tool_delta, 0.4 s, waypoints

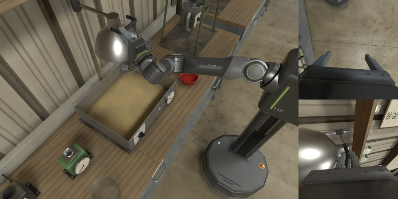R -116 464 653, -57 -25 78, 15 -97 -21, 19. L 526 999 -98, 0 100 0, 83 0 -56, 110. Camera 1953, -2 81 59, 100 3 0

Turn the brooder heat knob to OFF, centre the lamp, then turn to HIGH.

R500495499500500500481 L500500500500500500500
